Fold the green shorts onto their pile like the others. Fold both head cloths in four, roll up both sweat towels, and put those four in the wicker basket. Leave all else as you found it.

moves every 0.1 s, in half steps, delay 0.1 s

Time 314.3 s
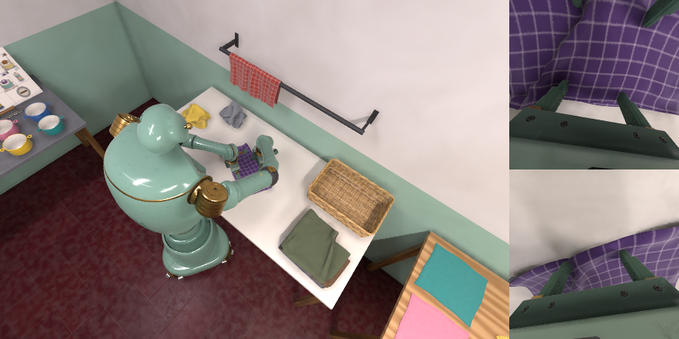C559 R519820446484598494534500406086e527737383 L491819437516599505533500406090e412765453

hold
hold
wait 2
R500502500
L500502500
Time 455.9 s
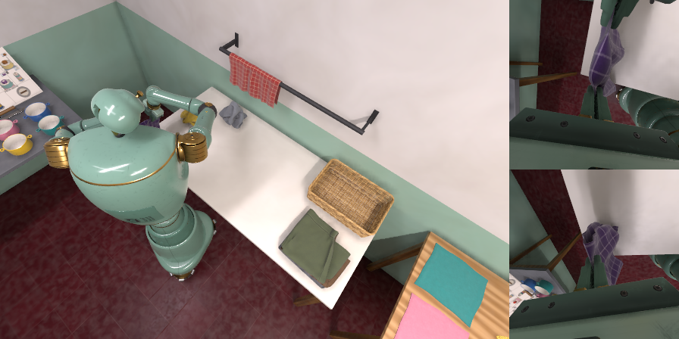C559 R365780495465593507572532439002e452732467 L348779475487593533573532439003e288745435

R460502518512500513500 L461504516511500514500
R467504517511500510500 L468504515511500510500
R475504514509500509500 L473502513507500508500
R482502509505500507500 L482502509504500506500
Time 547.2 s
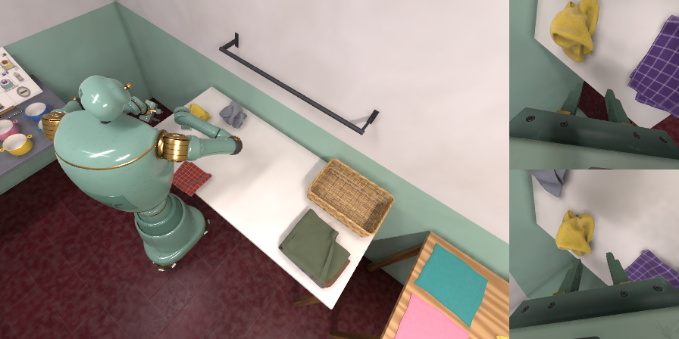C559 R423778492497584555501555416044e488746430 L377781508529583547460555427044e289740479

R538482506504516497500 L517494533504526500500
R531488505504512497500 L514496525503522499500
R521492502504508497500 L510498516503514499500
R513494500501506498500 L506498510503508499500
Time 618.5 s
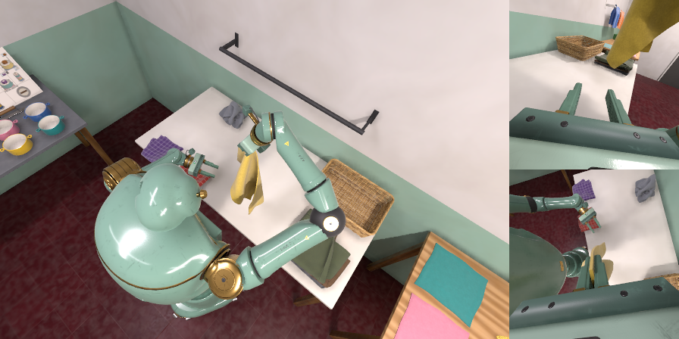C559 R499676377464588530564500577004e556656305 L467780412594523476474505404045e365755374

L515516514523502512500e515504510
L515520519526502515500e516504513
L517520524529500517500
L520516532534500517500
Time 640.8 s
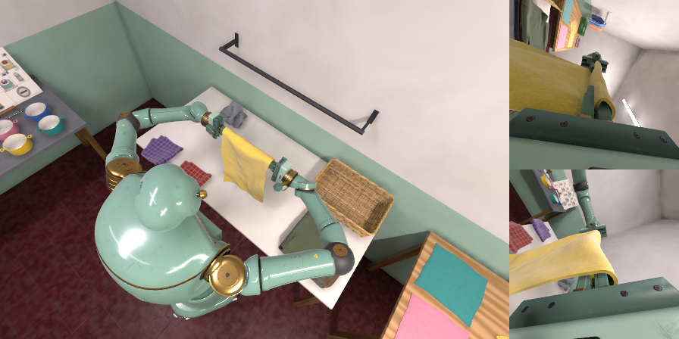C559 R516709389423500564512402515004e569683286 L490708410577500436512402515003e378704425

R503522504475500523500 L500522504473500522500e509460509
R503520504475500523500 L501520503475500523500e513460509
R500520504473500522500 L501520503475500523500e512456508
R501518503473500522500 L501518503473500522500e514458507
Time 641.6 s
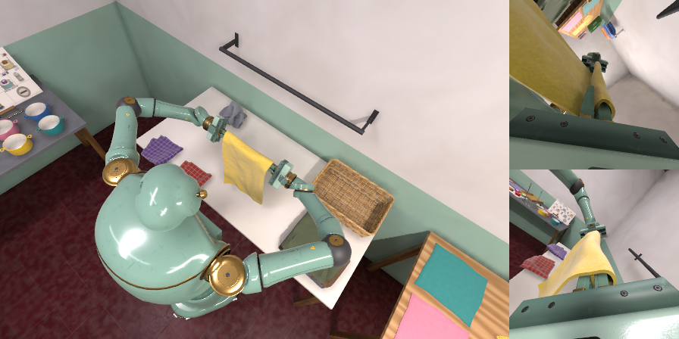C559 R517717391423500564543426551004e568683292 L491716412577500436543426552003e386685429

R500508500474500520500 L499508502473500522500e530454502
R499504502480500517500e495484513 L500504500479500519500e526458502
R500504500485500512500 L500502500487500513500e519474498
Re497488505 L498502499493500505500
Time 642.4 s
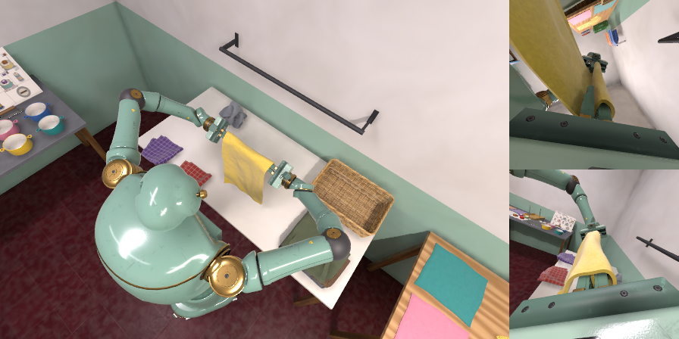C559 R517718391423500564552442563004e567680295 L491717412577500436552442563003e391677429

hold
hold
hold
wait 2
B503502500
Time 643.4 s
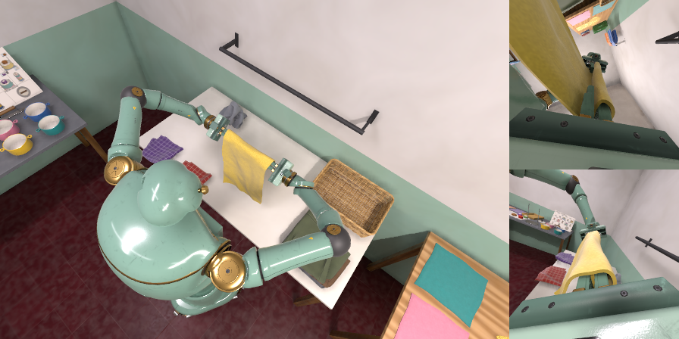C559 R518718395423500564552442563004e568680298 L492717416577500436552442563003e392677432

B521512500
B523513500
B524514500
B525514500
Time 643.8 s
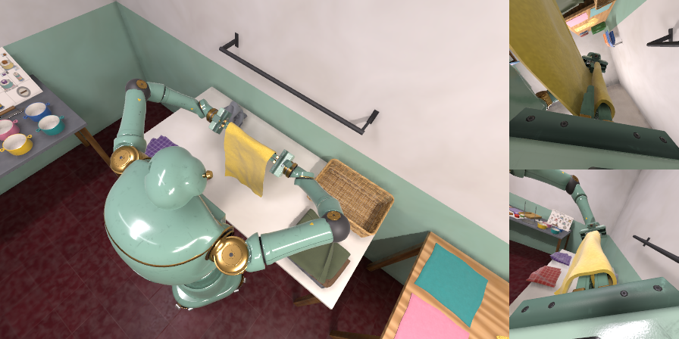C559 R520718408423500564552442563004e570680311 L494717429577500436552442563003e394677445

L498500499 B525514499
B523514499
B522513500
B520511500
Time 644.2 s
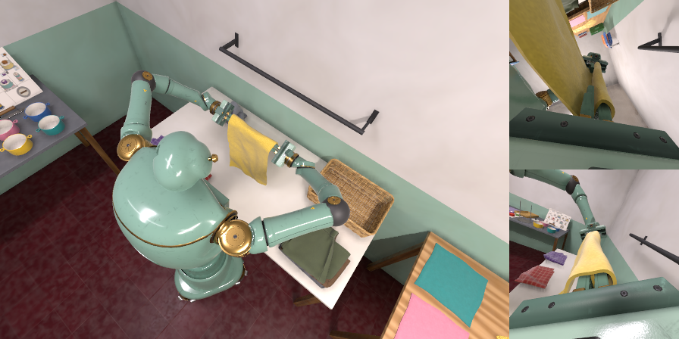C559 R522719418423500564552442563004e572680320 L496718440577500436552442563003e396677455

B517509500
B513508500
B509506500
B505503500
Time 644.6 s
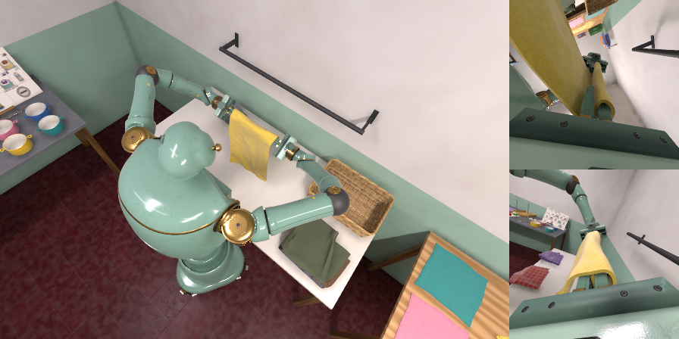C559 R523719427423500564552442563004e573680330 L498718448577500436552442563003e398677464

hold
hold
hold
hold
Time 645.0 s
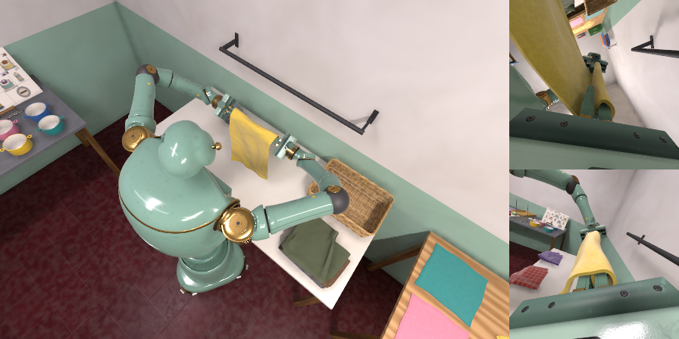C559 R523718427423500564552442563004e573680330 L498717448577500436552442563003e398677465

hold
hold
hold
hold
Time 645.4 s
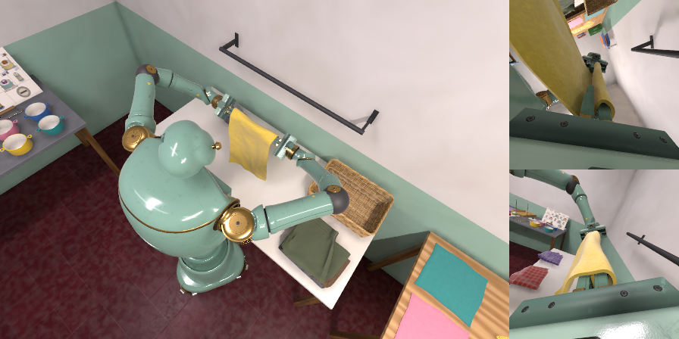C559 R523718427423500564552442563004e573680330 L498717448577500436552442563003e398677465

hold
hold
hold
hold
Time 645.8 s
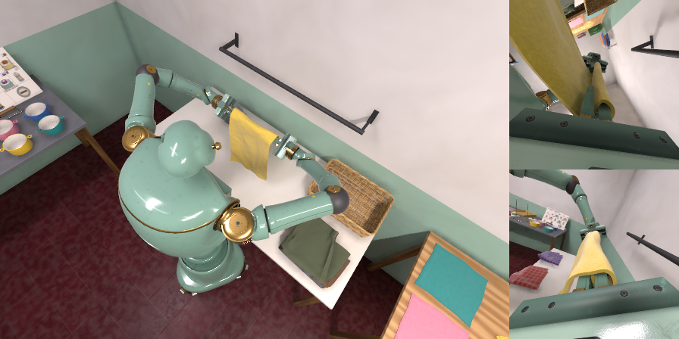C559 R523718427423500564552442563004e573680330 L498717448577500436552442563003e398677465

hold
hold
hold
hold
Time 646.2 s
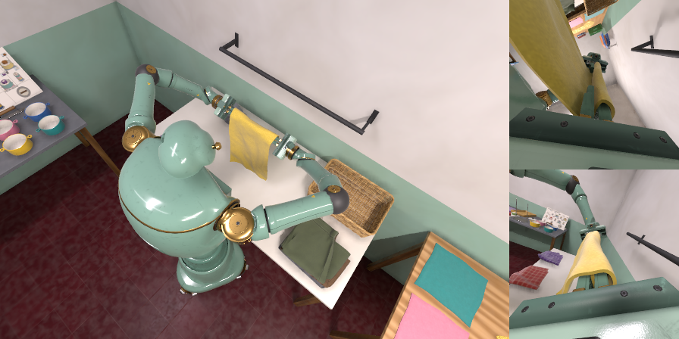C559 R523718427423500564552442563004e573680330 L498717448577500436552442563003e398677465

hold
hold
hold
hold
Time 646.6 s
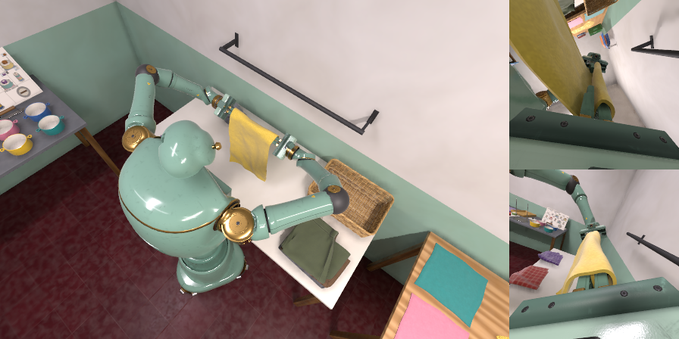C559 R523718427423500564552442563004e573680330 L498717448577500436552442563003e398677465

hold
hold
hold
hold
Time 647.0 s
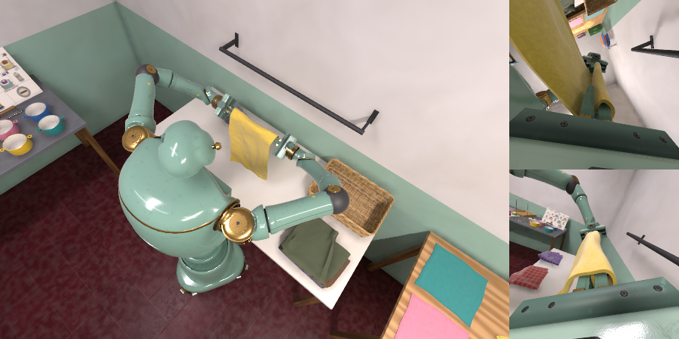C559 R523718427423500564552442563004e573680330 L498717448577500436552442563003e398677465

hold
hold
R503500499 L503500499
R507502499 L507502499
R513506500 L513506500
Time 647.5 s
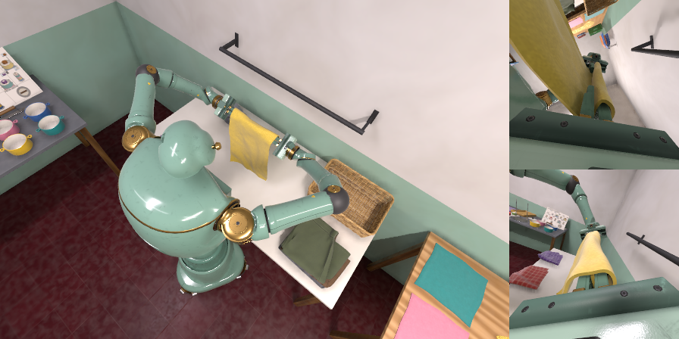C559 R524719427423500564552442563004e573680330 L498718448577500436552442563003e399677465

R521508502 L519508503
R527510505 L526510506
R531514505 L530514506
R532516507 L532518507
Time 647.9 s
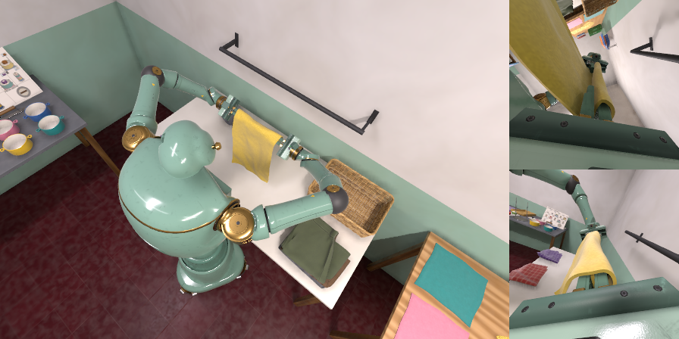C559 R530721428423500564552442563004e573682331 L504720449577500436552442563003e405680465

R531516509e495508518 L531518509
R529518510e495508520 L528518512
R527518514 L524518514
R523518516 L522518518
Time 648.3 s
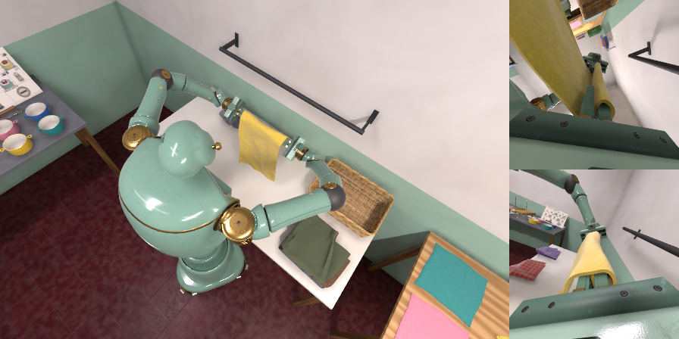C559 R536726430423500564552442563004e572684336 L511725452577500436552442563003e413684465

R521518520 L521520520
R522520522 L522522522
R523520525 L522520527
R522522527 L520522526
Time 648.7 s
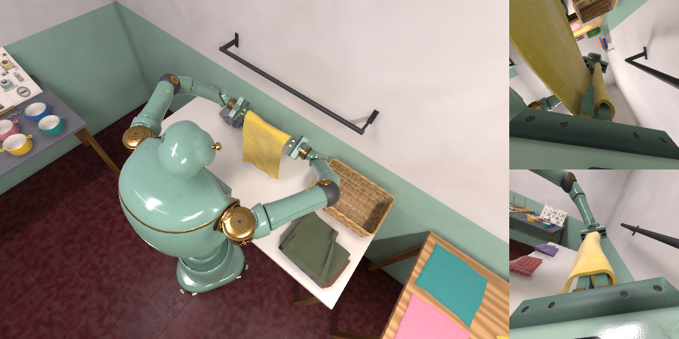C559 R541729435423500564552442563004e571688340 L515729456576500436552442563003e418688465

R520522523 L518524522
R511522514 L511524514499500502500
R504524504497502501500 L504522506
R494526490 L492524494501500503500
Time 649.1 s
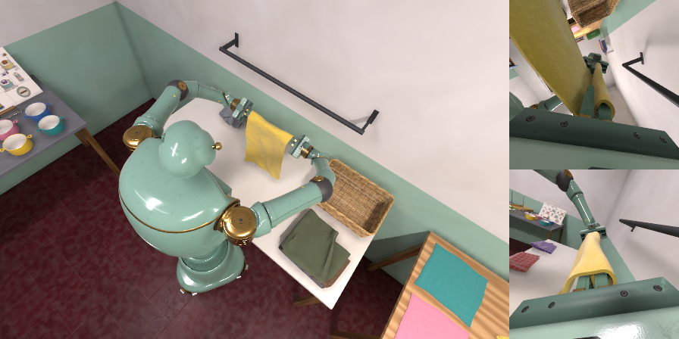C559 R544736439423500564553443563004e567695347 L519735461576500436553443563003e426695463

R485526481498502499500 L485526481500500504500
R481524475496500498500 L479526476
R480522474496500500500 L477522475499500502500e485496504
R480518474 L477518475498500504500
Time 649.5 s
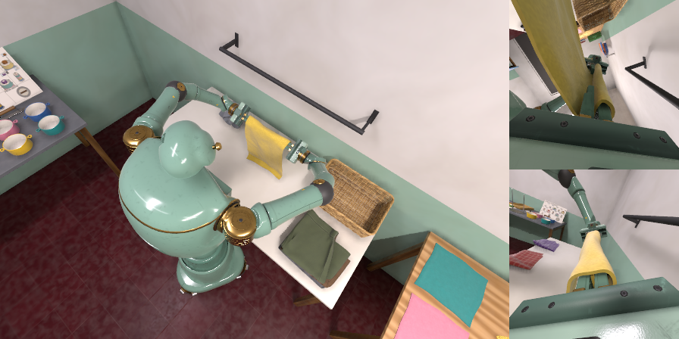C559 R540741434424502565553444564004e569695343 L515740456577501436554444563003e422695464

R478516473498500499500 L478516473500500504500
R479516471498500499500e507494486 L476516472
R478516473 L475516474
R479518476496500500500 L479518476498500504500
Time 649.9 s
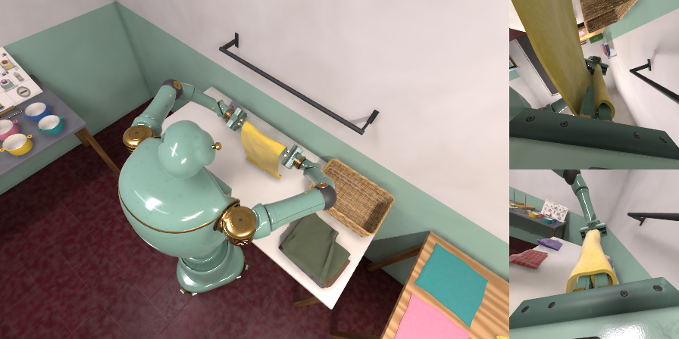C559 R536745429424503565553445564004e571695339 L510744450577503436554445563003e418694465

R483522476 L480520477
R484522478496498500500 L481522479500502504500
R484526478 L481524479500502504500
R485528481496500500500 L483528480500500504500
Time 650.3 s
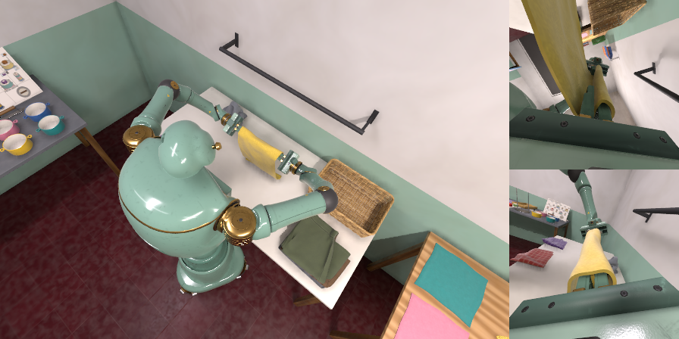C559 R532750424423505564552447566004e571697337 L506749445576505436556447563003e415696465

R487528482 L485528481500500504500
R488524485496500498500 L487524487500500504500
R490520488 L489520490
R495514493 L492514494499500502500
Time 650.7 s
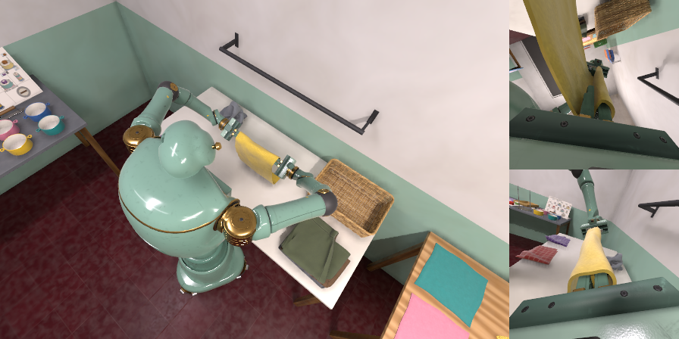C559 R529756421424507564552448567004e571699336 L504755442577506436557448563003e414698465

R497508496 L496508496
R499502497
hold
hold
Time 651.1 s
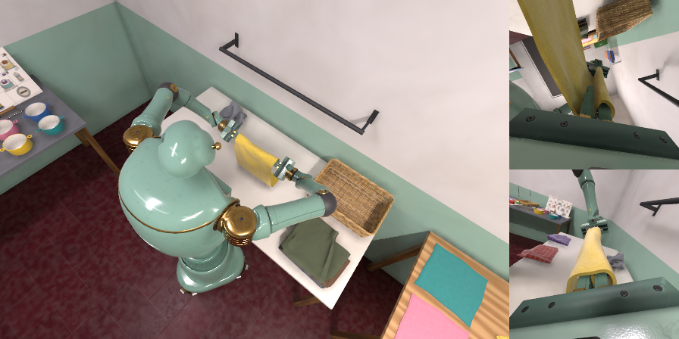C559 R529757420424507564552448568004e571700336 L503756442577507436557448563003e414699465

hold
hold
hold
B496499500
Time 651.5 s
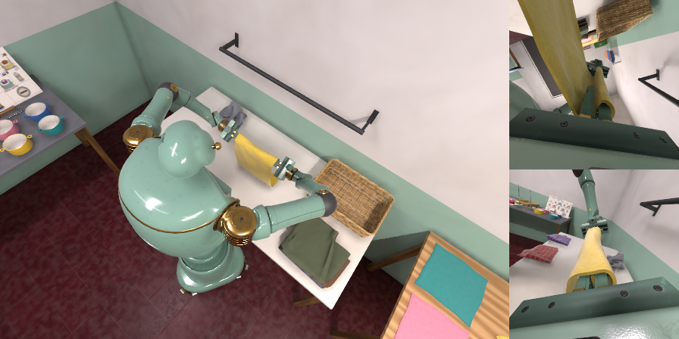C559 R529757420424507564552448568004e571700336 L503756442577507436557448563003e414699465

B485496500
B471493500
R496496489500500500500 B459490500
R496496491 B451488500
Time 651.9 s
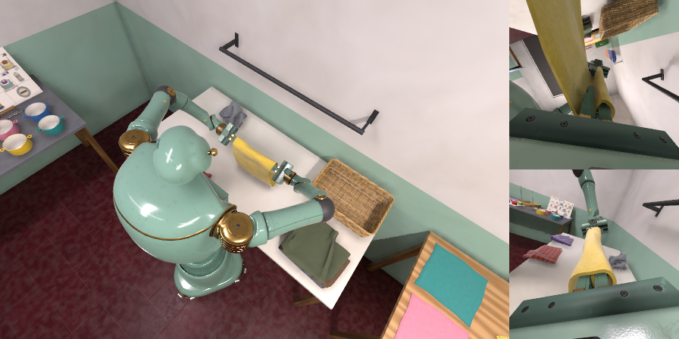C559 R524757410424507564552448568004e566700325 L498756431576507436558448563003e408699454

B450488500
B454489500
B464491500
B478494500
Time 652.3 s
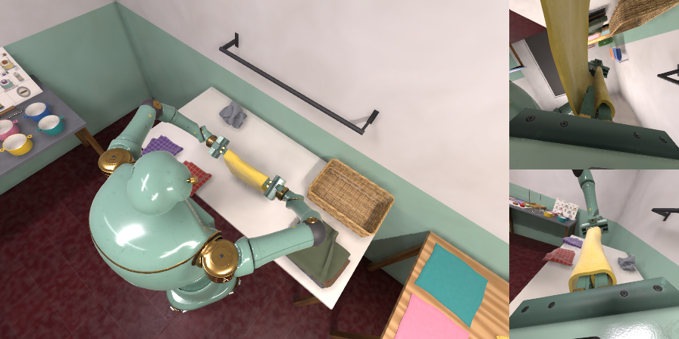C559 R514757391424507564552448568004e557700307 L489756412577507436557448563003e399699436

hold
hold
hold
hold
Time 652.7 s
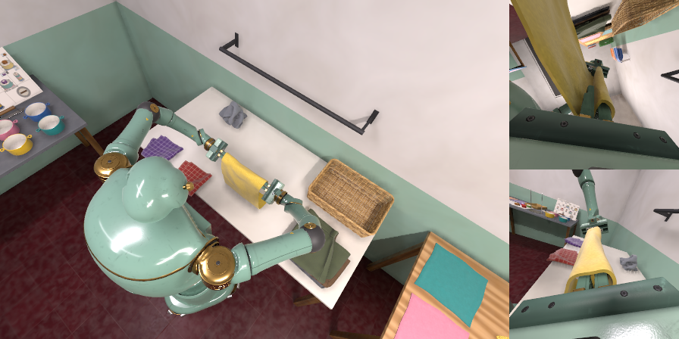C559 R514757390424507564552448568004e556700305 L488757411576507436558448563003e399699434

hold
hold
hold
hold
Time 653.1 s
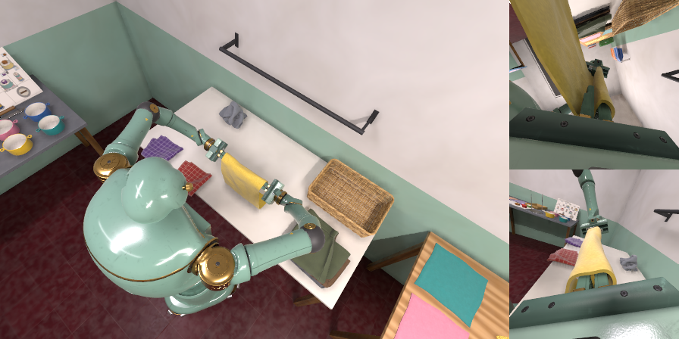C559 R514757390424507564552448568004e556700305 L488756411577507436557448563003e399699434

R499498497
hold
hold
R500500500
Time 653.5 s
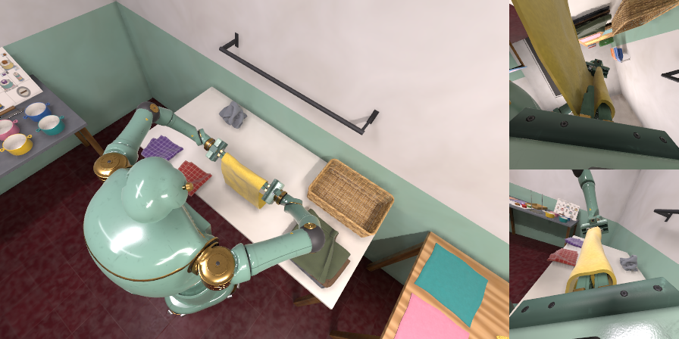C559 R514757389424507564552448568004e556700305 L488756411577507436557448563003e399699434

hold
hold
hold
hold
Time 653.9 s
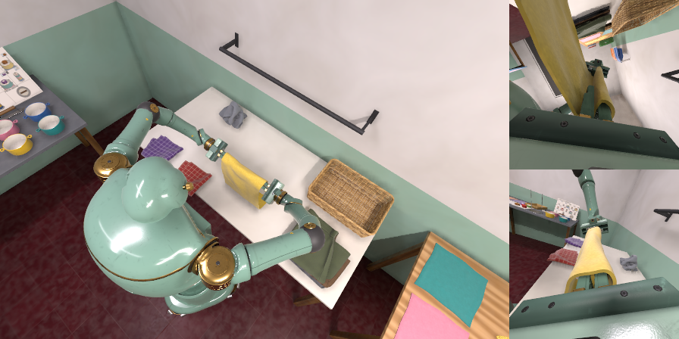C559 R514757389424507564552448568004e556700305 L488756411577507436557448563003e399699434

hold
hold
hold
hold
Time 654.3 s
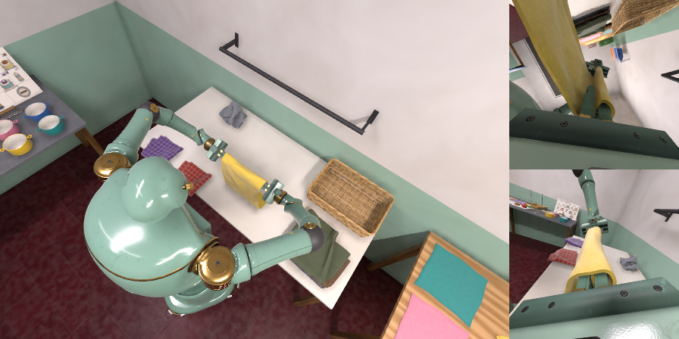C559 R514757389424507564552448568004e556700305 L488756411577507436557448563003e399699434

hold
hold
R499502497 L499502497
R498506495 L498506495499500502500
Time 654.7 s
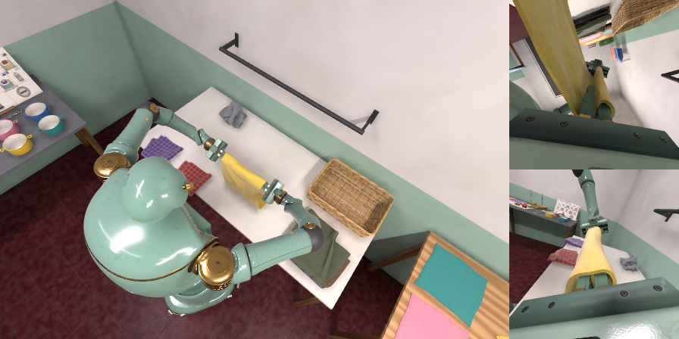C559 R513757389424507564552448568004e556700305 L488757411577507436558448563003e399699434

R498512490497500501500 L498512490
R497520487496500500500 L496520487500500504500
R496528482494500499500 L495528484499500506500
R495534479492502498500 L494532481498500508500
